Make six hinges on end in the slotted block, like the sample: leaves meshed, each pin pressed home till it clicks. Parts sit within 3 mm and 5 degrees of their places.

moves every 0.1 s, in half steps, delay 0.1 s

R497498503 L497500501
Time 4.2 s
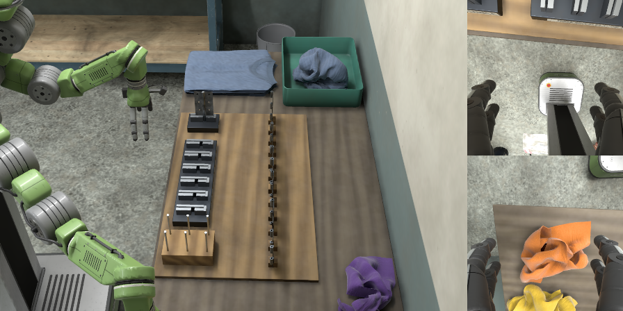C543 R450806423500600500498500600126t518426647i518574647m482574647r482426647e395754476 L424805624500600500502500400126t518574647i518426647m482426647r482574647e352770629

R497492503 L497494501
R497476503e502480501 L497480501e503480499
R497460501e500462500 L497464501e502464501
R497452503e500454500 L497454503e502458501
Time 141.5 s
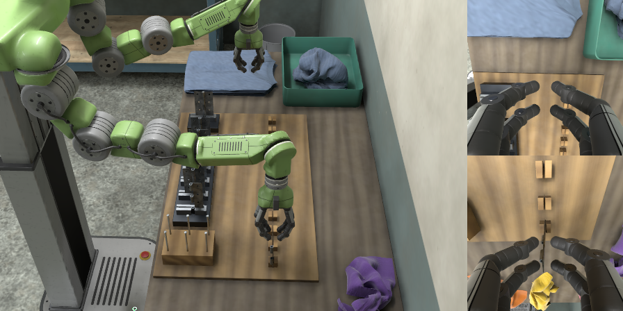C543 R525813510498597474600501496015t518485646i518515646m482515646r482485646e450754539 L511788677501600507600499496014t519515647i518485647m482485647r482515646e437745659

R496554501
R496538501
R497518501
hold
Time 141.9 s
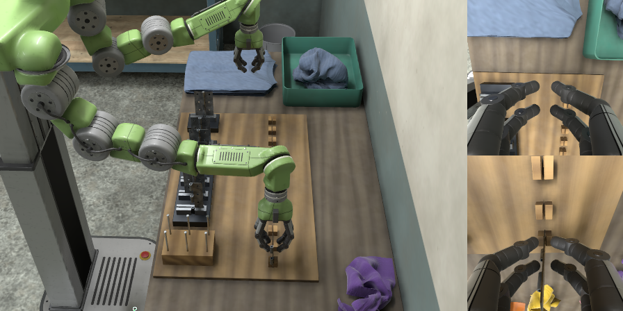C543 R525822510498597474600501496015t518485646i518515646m482515646r482485646e449758539 L511788677501600507600500496014t519515647i518485647m482485647r482515646e437745659

hold
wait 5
R496496501
hold
hold
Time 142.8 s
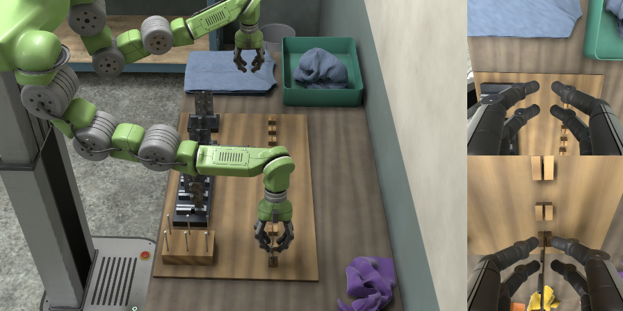C543 R525821510499597474600500496015t518485646i518515646m482515646r482485646e449758539 L511788677501600507600500496014t519515647i518485647m482485647r482515646e437745659

hold
Rt500504500i500496500m500496500r500504500
hold
Rt500504500m500495500r500504500
Rt500504500i500496500m500495500r500504500
Rt500504500i500496500m500495500r500504500
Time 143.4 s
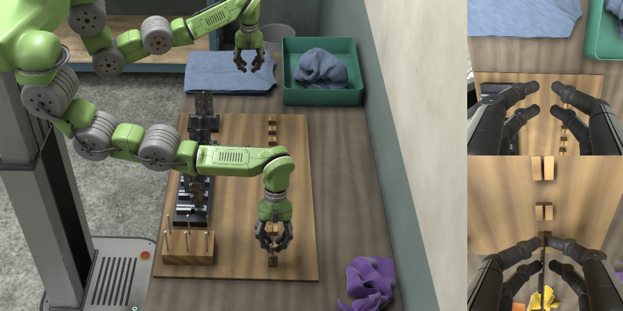C543 R525821510499597474600500496006t518489646i518512646m482511646r482489646e449758539 L511788677501600507600500496014t519515647i518485647m482485647r482515646e437745659

Rt500504500i500496500m500495500r500504500
Rt500504500i500496500m500495500r500504500
Rt500504500i500496500m500499500r500499500
Rt500501499i500497499m500496498r500504498
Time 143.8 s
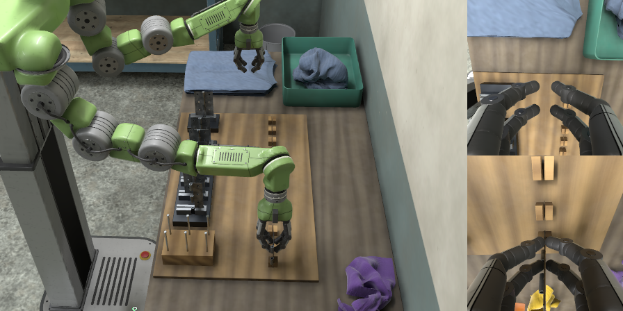C543 R525821510499597474600500496000t518493646i518508646m482507647r482491647e449758539 L511788677501600507600500496014t519515647i518485647m482485647r482515646e437745659

Rt500506497i500490495m500488494r500512495
R498484499t500502499i500496498m500495498r500506498
R498458499
R497430501
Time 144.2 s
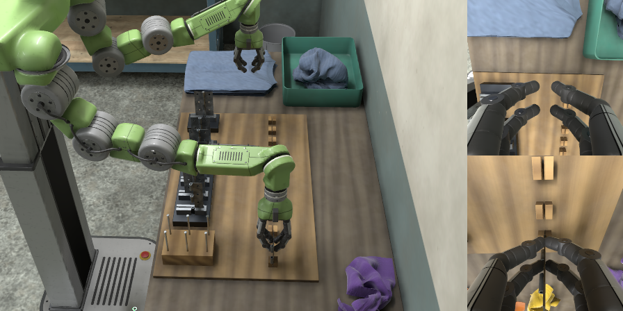C543 R525818510499597474600500496000t518494646i518507646m482506647r482492646e449756539 L511788677501600507600500496014t519515647i518485647m482485647r482515646e437745659

R496410501t500502499
R487406508500492500500
R474416523500478500500
R459440542500462500500e458518520 Le504498499
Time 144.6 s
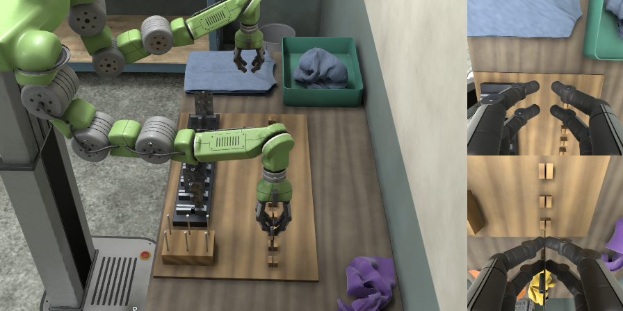C543 R523799512501597474600499503000t518494646i518507646m482506647r482492646e446751541 L511788677501600507600500496014t519515647i518485647m482485647r482515646e437745659

R444468556500448500500
R436490563499438502500
R433496565499436502500
R433498565499436502500
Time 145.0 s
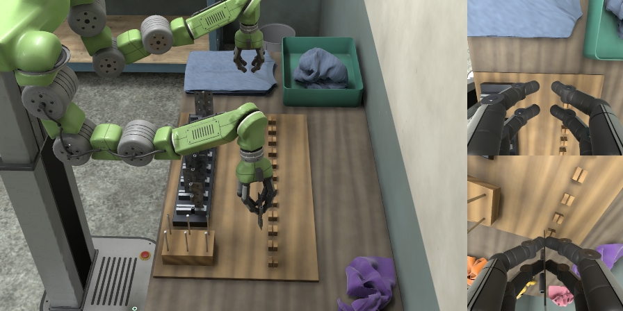C543 R513795523511596476592499539000t518494646i518507646m482506647r482492646e435758545 L511788677501600507600500496014t519515647i518485647m482485647r482515646e437745659

R436498563501436503500
R436498563501436503500
R436496563501434503500
R435496565499434502500
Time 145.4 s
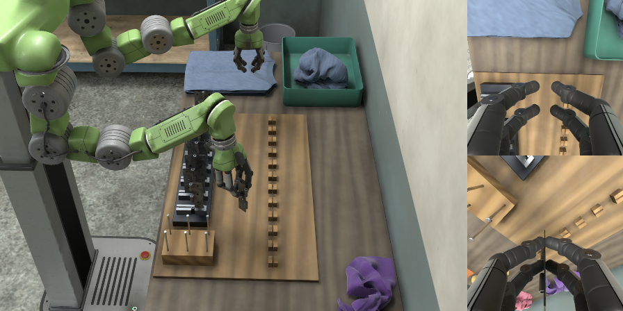C543 R498794539522596485559499581000t518494646i518507646m482506647r482492646e414767550 L511788677501600506600500496014t519515647i518485647m482485647r482515646e437745659

R435498565499436502500
R430498562501438503500
R420498559501442503500
R408498546501454503500
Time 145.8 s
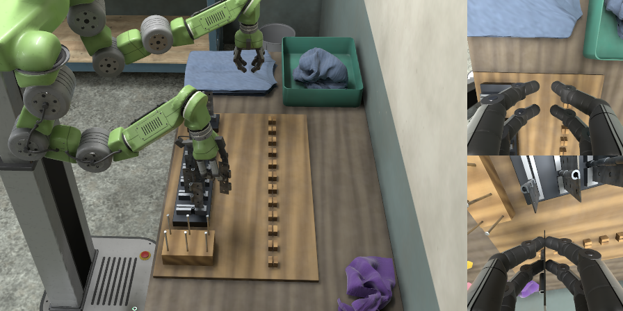C543 R485793551526596494522500598000t518494646i518507646m482506647r482492646e403770551 L511788677501600506600500496014t519515647i518485647m482485647r482515646e437745659

R397500528501472503500
R391504511501488503500
R391510501
R413528489
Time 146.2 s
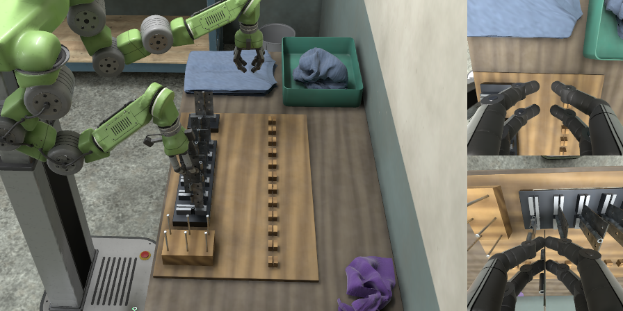C543 R461794556527596499504500600000t518494646i518507646m482506647r482492646e378772550 L511788677501600506600500496014t519515647i518485647m482485647r482515646e437745659

R453552477
R485564476499500502500
R499560485
R500542494
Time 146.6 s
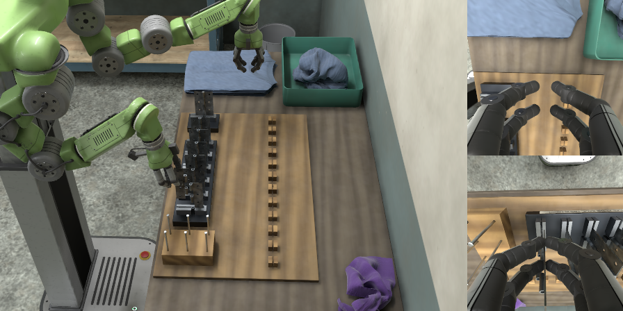C543 R455806552526597499504500600000t518494646i518507646m482506647r482492646e369778550 L511788677501600507600500496014t519515647i518485647m482485647r482515646e438745659

hold
R496502499
hold
hold
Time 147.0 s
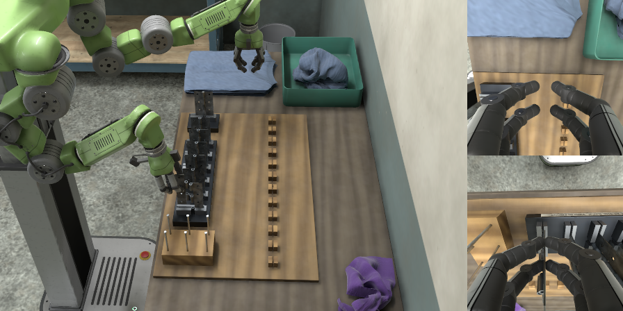C543 R455808552526597499504500600000t518494646i518507646m482506647r482492646e369779550 L511788677501600507600500496014t519515647i518485647m482485647r482515646e437745659

hold
hold
hold
R498500499
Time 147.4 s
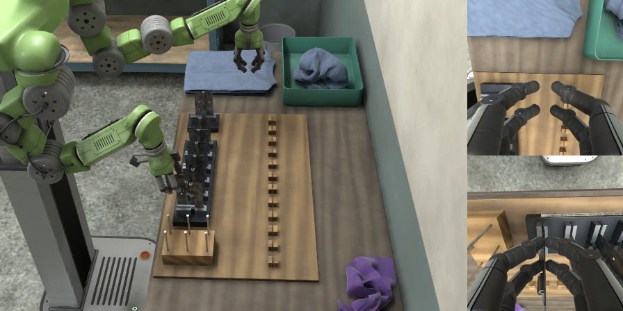C543 R455808552526597499504500600000t518494646i518507646m482506647r482492646e369779550 L511788677501600507600500496014t519515647i518485647m482485647r482515646e438745659

hold
hold
hold
hold
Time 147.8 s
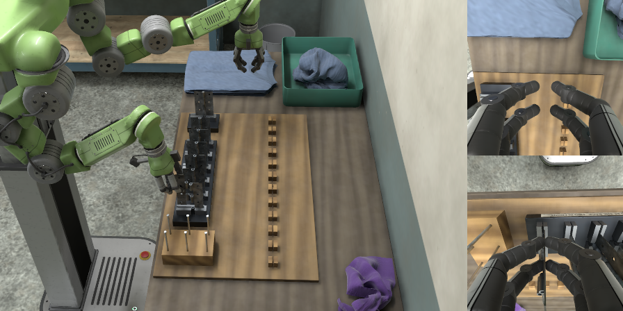C543 R455808552526597499504500600000t518494646i518507646m482506647r482492646e369779550 L511788677501600507600500496014t519515647i518485647m482485647r482515646e438745659

hold
hold
R499500497501500498500
R497502497
R496504494
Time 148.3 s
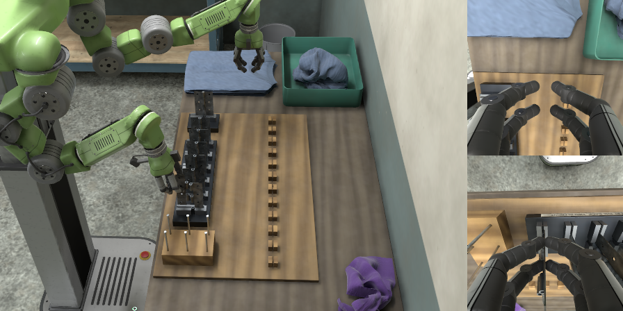C543 R455808552526596499504500600000t518494646i518507646m482506647r482492646e368780550 L511788677501600507600500496014t519515647i518485647m482485647r482515646e438745659

R497506495
R499506497
R498508499
R500512500
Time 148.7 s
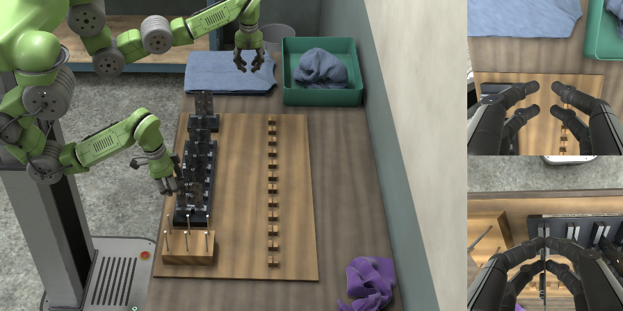C543 R455810551526596499504500600000t518494646i518507646m482506647r482492646e368781551 L511788677501600507600500496014t519515647i518485647m482485647r482515646e438745659

R500518500
R500518500
R503516499
R507510498
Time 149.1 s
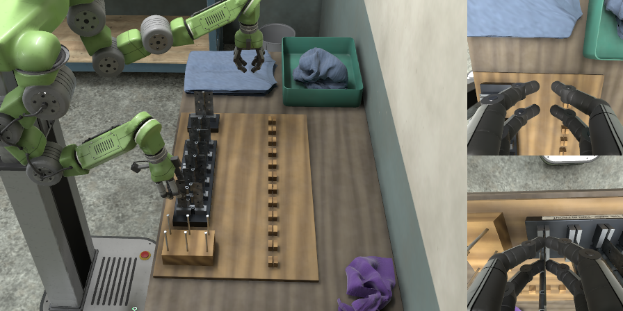C543 R456814551526596499504500600000t518494646i518507646m482506647r482492646e368782551 L511788677501600507600500496014t519515647i518485647m482485647r482515646e438745659

R509506499
R509500499
R509500499
R509500499
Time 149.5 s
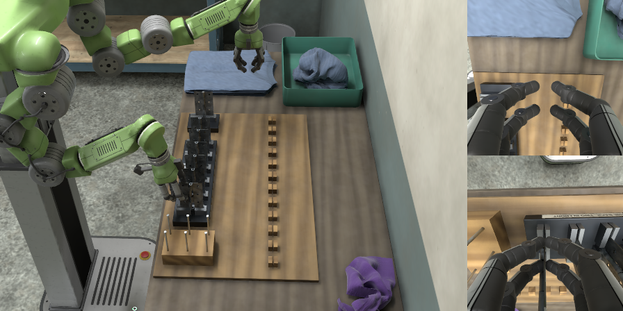C543 R458815551526596499504500600000t518494646i518507646m482506647r482492647e370783551 L511788677501600507600500496014t519515647i518485647m482485647r482515646e438745659

R506500500
hold
R500500500
R498502499
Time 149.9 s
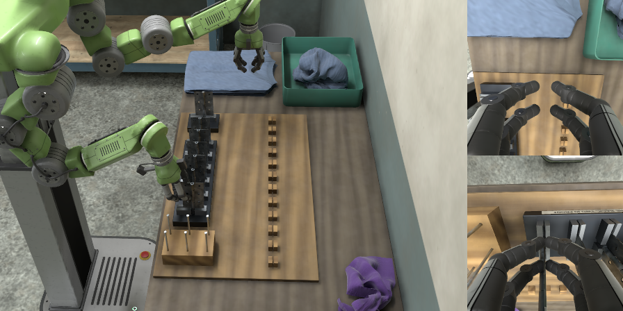C543 R460815551526596499504500600000t518494646i518507646m482506647r482492647e371783551 L511788677501600507600500496014t519515647i518485647m482485647r482515646e438745659

R498502499
hold
hold
Rt500501499i500498498m500496498r500503498 L496498526t500505500i500495500m500494500r500505500
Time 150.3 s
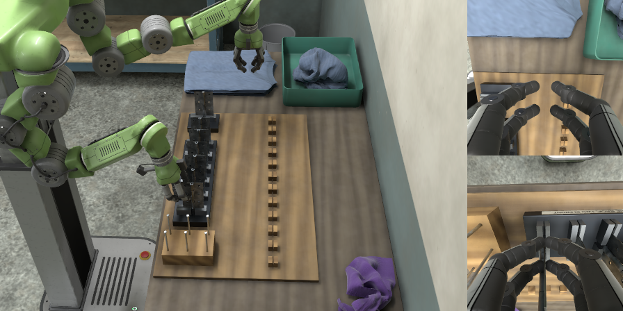C543 R459816551527596499504500600000t518494646i518507646m482506647r482492646e371783551 L511788677501600507600500496014t519515647i518485647m482485647r482515646e438745659

R500496500t500497499i500502499m500501499r500499499 L494498559t500511500i500489500m500488500r500511500
R500474500t500493500i500507500m500507500r500495500 L493498586t500515500i500485500m500484500r500516500
R498448499t500492501i500508501m500508500r500494501 L491500602t500517500i500482500m500482500r500518500e515504547
R497428501m500507500r500494501 L491498606t500517500i500482500m500482500r500518500
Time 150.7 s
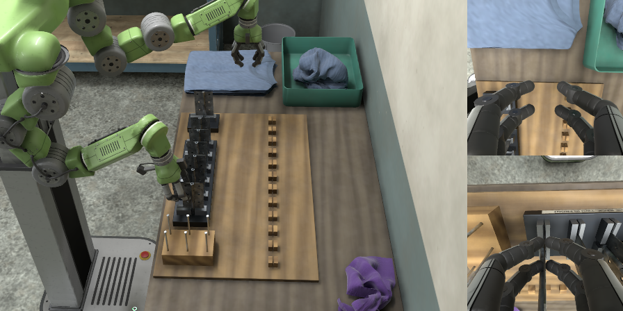C543 R460812551527596499504500600006t518489646i518510646m482510646r482489646e372781551 L510788691500600506600500496040t519528647i518473647m482473647r482528646e439745667

R500418500r500497500 L490498604t500517500i500481500m500482500r500518500
R514422494499500497500 L490498583t500517500i500482500m500482500r500518500
R535434488500500494500e552482502 L492498558t500517500i500482500m500481500r500519500
R564466478501500490500 L497496528t500517500i500482499m500481500r500519500
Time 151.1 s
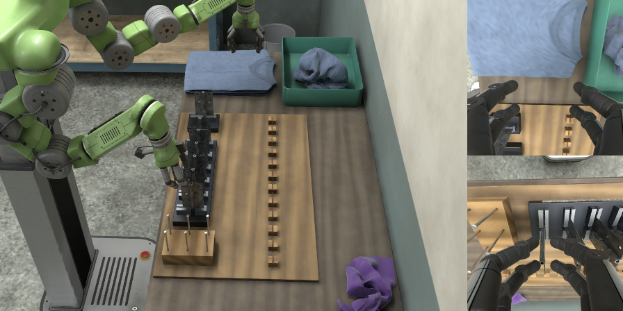C543 R461797551527596499504500600014t518485647i518515646m482515646r482485646e377774551 L509788710500600506600500496079t519548647i518453647m482453647r482547647e441744674

R587494471500500487500 Lt500519499i500482499m500482499r500518499
R598508470499500485500 Lt500513500i500485499m500485499r500515499
R595508472499500483500 L497498495502500501500t500507500r500509500
R574506478499500485500 Lt500504500i500496500m500496500
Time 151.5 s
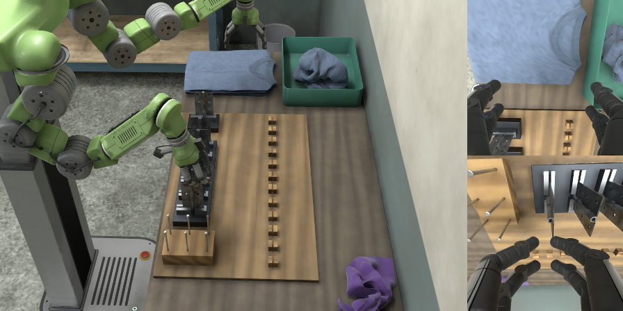C543 R481794545536593499504500600014t518485647i518515646m482515646r482485646e395778550 L509788714501600506600500496126t519572647i518428646m482428646r482572646e441743676

R551504485499500489500 Lt500502499
R526502491
R508500496499500496500
hold
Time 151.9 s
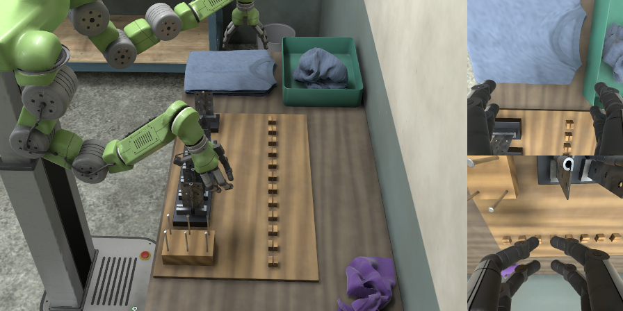C543 R491795542541591499504500600014t518485647i518515646m482515646r482485646e400779549 L509788714500600507600500496126t519574646i518426647m482426646r482574647e441743676

R496500499
hold
B493496500
L498498499 B480489500
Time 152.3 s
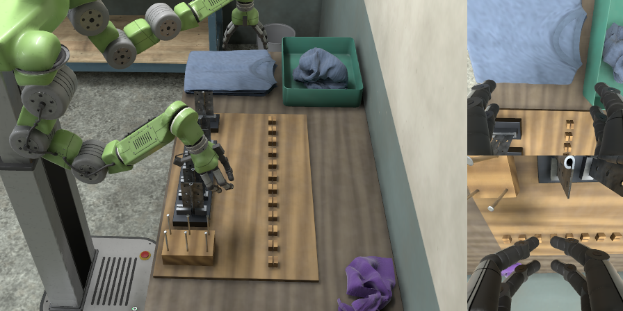C543 R491795542542591498504500600014t518485647i518515646m482515646r482485646e399779549 L509788714500600507600500496126t519574646i518426647m482426646r482574647e440743675

B467482500
B457477500
B451474500
B450474500
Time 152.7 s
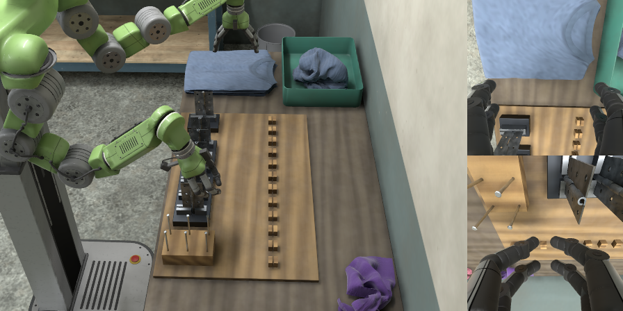C543 R476795535542591498504500600014t518485647i518515646m482515646r482485646e380779540 L494788707500600507600500496126t519574646i518426647m482426646r482574647e422743667

B454476500
B463480500
B475486500
B489494500
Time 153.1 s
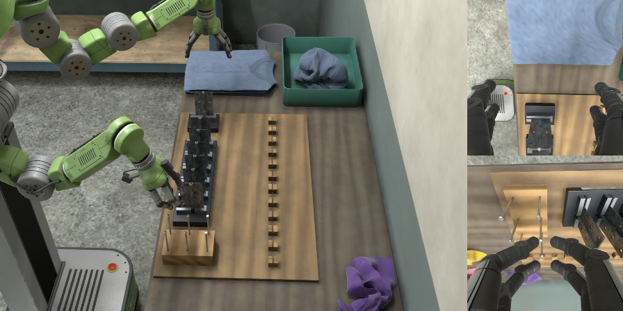C543 R456794525543590499504500600014t518485647i518515646m482515646r482485646e365779532 L473787697501600507600500496126t519574646i518426647m482426646r482574647e406743659

hold
hold
hold
hold
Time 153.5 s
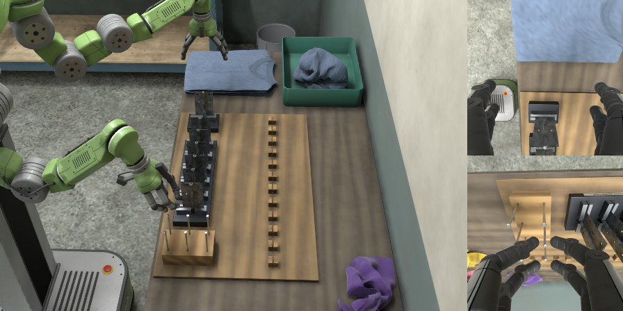C543 R456795525542591498504500600014t518485647i518515646m482515646r482485646e364779532 L473788697500600507600500496126t519574646i518426647m482426646r482574647e406743659

hold
hold
hold
hold
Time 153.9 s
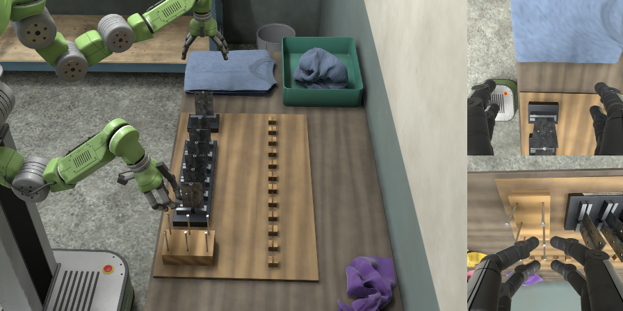C543 R455794525543590498504500600014t518485647i518515646m482515646r482485646e364779532 L473787697501600507600500496126t519574646i518426647m482426646r482574647e405743659

hold
R503520499
R501540496
R499556496
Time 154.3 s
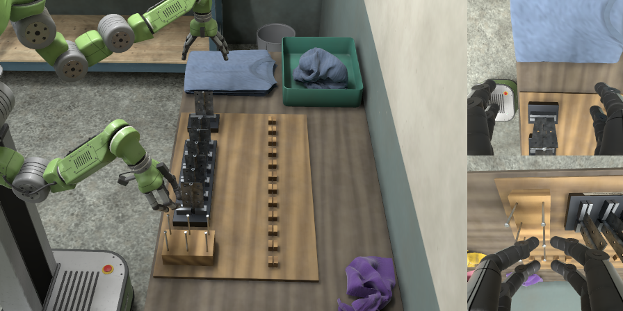C543 R456798525542591498504500600014t518485647i518515646m482515646r482485646e363781532 L473788697500600507600500496126t519574646i518426647m482426646r482574647e405743659

R499568497
R499574497
R498572499
R498558499500502500500
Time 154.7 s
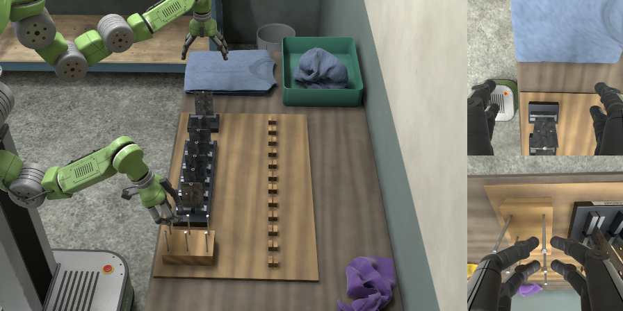C543 R456812525542591498504500600014t518485647i518515646m482515646r482485646e359787533 L473788697500600507600500496126t519574646i518426647m482426646r482574647e405743659

R496542499
R496520499
R496506499
hold
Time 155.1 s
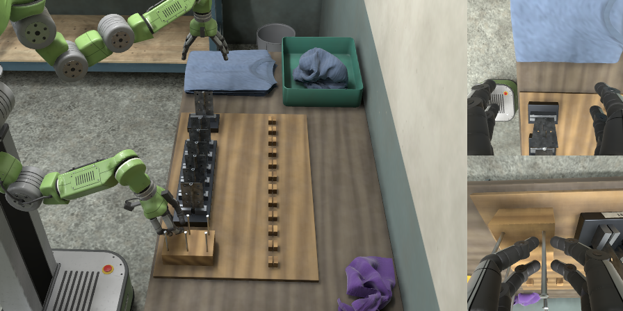C543 R456820525542591498505500600014t518485647i518515646m482515646r482485646e357788533 L473788697500600507600500496126t519574646i518426647m482426646r482574647e405743659

hold
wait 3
R497498497
hold
hold
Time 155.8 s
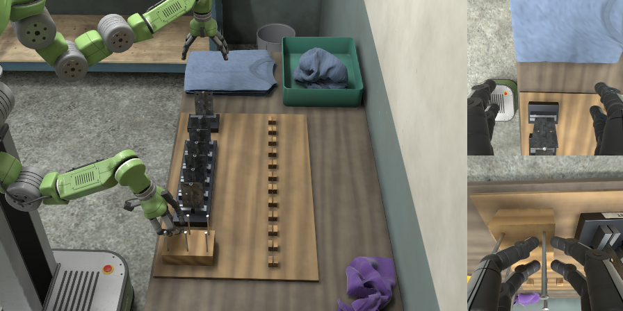C543 R456820525542591498505500600014t518485647i518515646m482515646r482485646e357788533 L473788697500600507600500496126t519574646i518426647m482426646r482574647e405743659

hold
Rt500506500i500495500m500496500r500504500
hold
Rt500506500i500495500m500496500r500504500
Rt500506500i500495500m500496500r500505500
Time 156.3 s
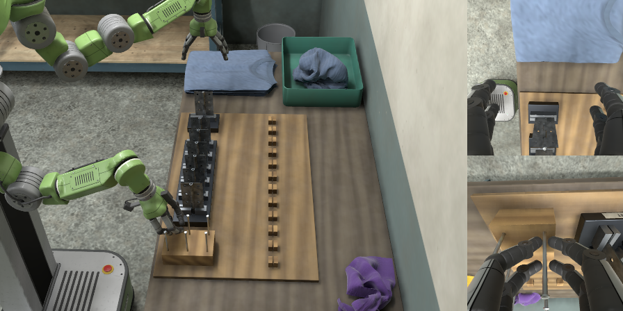C543 R456820525542591498505500600004t518491647i518511647m482512646r482489646e357788533 L473788697500600507600500496126t519574646i518426647m482426646r482574647e405743659

Rt500505500i500495500m500496500
Rt500500499i500500499m500496500r500505500
Ri500500499m500495500r500505500
Rt500504499i500497499m500499500r500501500
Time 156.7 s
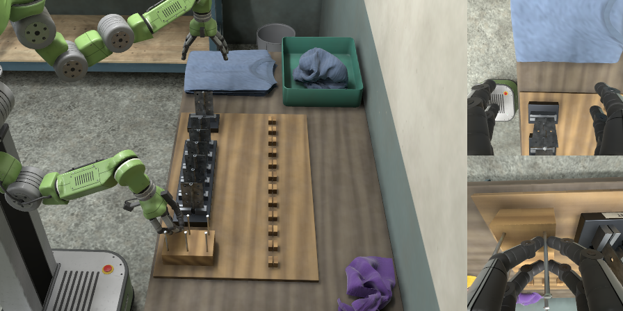C543 R456820525542591498505500600003t518491647i518510647m482508647r482493647e357788533 L473788697500600507600500496126t519574646i518426647m482426646r482574647e405743659

Rt500507498i500492498m500496498r500504498
hold
hold
hold
R498486499
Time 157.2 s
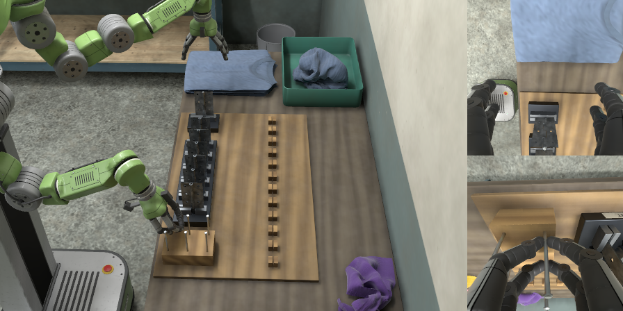C543 R456820525542591498505500600001t518493647i518509647m482507646r482494646e357788533 L473788697500600507600500496126t519574646i518426647m482426646r482574647e405743659

R498462499
R498438499
R498422499
R500414506
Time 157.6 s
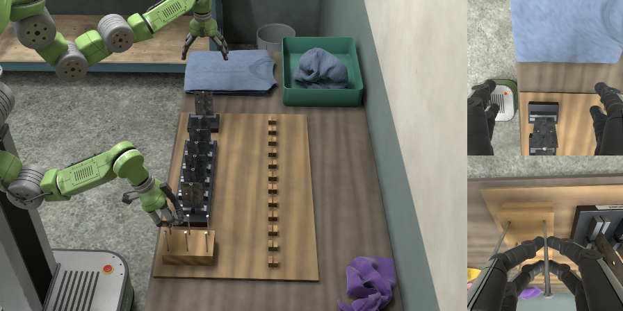C543 R456808525542591498505500600001t518493647i518509647m482507646r482494646e360785533 L473788697500600507600500496126t519574646i518426647m482426646r482574647e405743659

R503412518
R504414533
R508416547
R510420560500498500500
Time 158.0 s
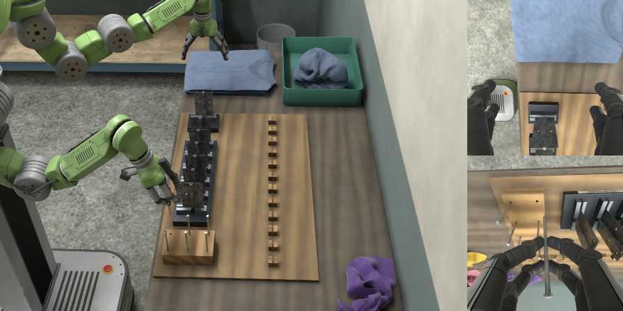C543 R457790532542591498505500600001t518493647i518509647m482507646r482494646e367776534 L473788697500600507600500496126t519574646i518426647m482426646r482574647e405743659

R510424566
R512442575
R514470588
R515490597e530488533
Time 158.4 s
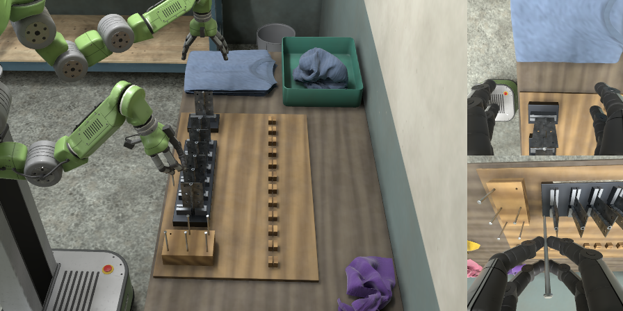C543 R460778549542591498504501600001t518493647i518509647m482507646r482494646e373768539 L473788697500600507600500496126t519574646i518426647m482426646r482574647e405743659

R517498598e530492537
R517500598e530490539
R517500598e531488541
R515500599e532488546
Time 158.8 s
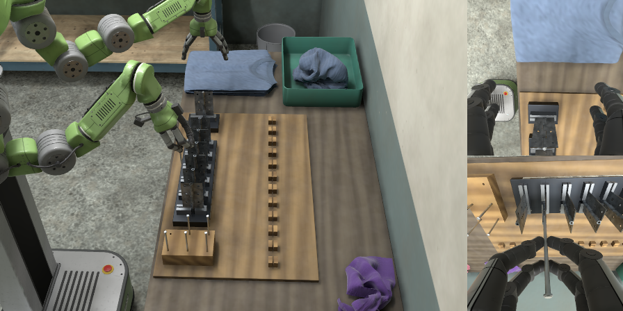C543 R465778570542591497504501600001t518493647i518509647m482507646r482494646e380765547 L473788697500600507600500496126t519574646i518426647m482426646r482574647e405743659

R515498597
R515498597
R517500598
R517500598
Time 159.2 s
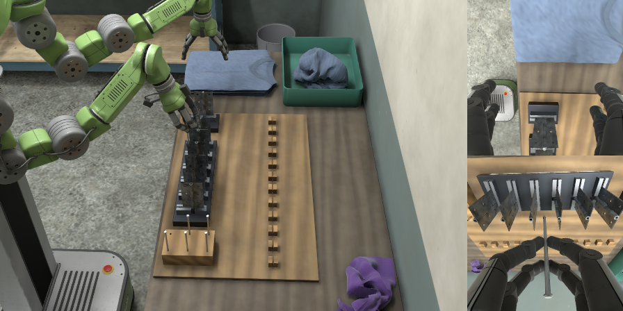C543 R469778592542591497504501600001t518493647i518509647m482507646r482494646e386761558 L473788697500600507600500496126t519574646i518426647m482426646r482574647e405743659

R517498598
R515498597
R516500595
R514500582
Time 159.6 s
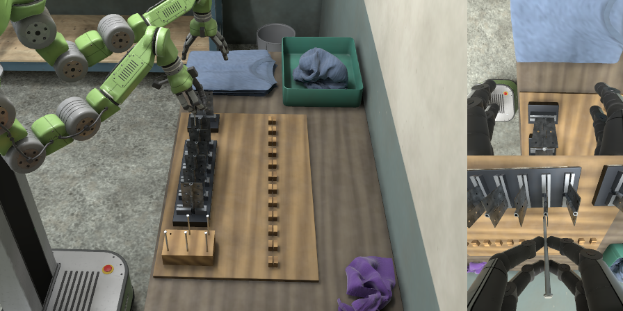C543 R472778611542591497505501600001t518493647i518509647m482507646r482494646e391756568 L473788697500600507600500496126t519574646i518426647m482426646r482574647e405743659

R510498562
R506498535
R502498513
hold
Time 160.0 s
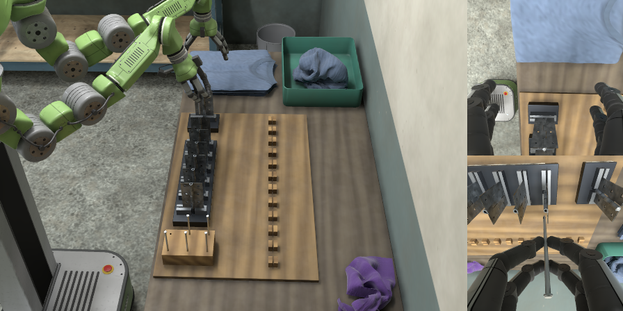C543 R474779624542591497504501600001t518493647i518509647m482507646r482494646e394750576 L473788697500600507600500496126t519574646i518426647m482426646r482574647e405743659

hold
hold
hold
R492508498504500501500
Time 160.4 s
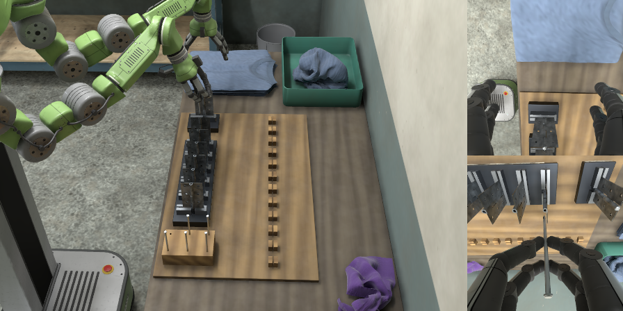C543 R475778624542591498504500600001t518493647i518509647m482507646r482494646e394750576 L473788697500600507600500496126t519574646i518426647m482426646r482574647e405743659

R488518498506500502500
R493518496
R501510496
R503508497
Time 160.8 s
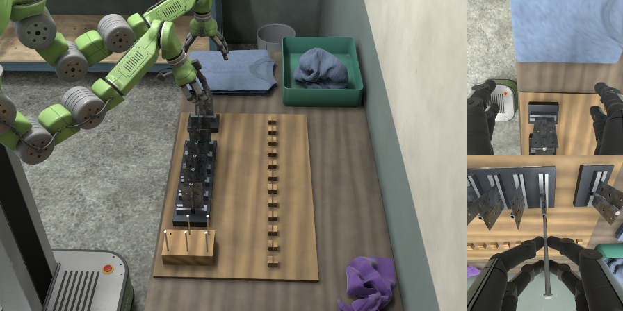C543 R474782624541591500504498600001t518493647i518509647m482507646r482494646e394752575 L473788697500600507600500496126t519574646i518426647m482426646r482574647e405743659

R503508499
R501508498
R499506497
hold
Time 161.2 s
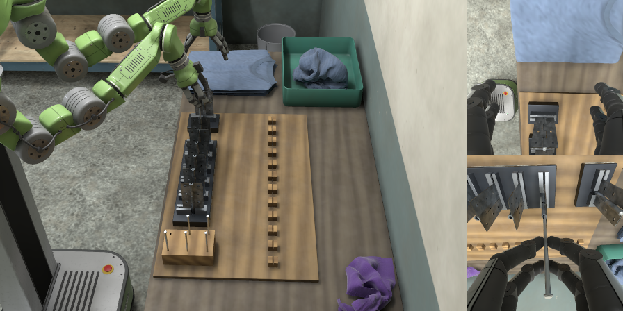C543 R475784624541591500504498600001t518493647i518509647m482507646r482494646e394753575 L473788697500600507600500496126t519574646i518426647m482426646r482574647e405743659

hold
hold
R496500499
hold
R494500498
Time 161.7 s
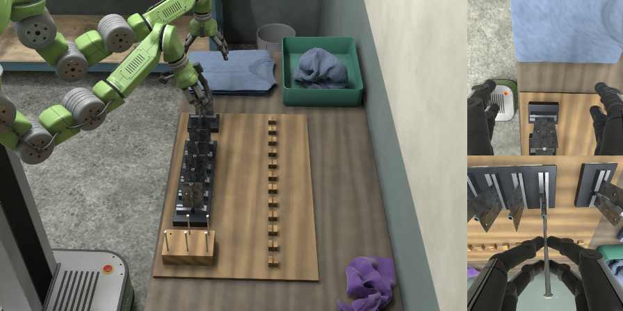C543 R474784624541591500504498600001t518493647i518509647m482507646r482494646e394753575 L473788697500600507600500496126t519574646i518426647m482426646r482574647e405743659

hold
hold
hold
R497514497
R499530497
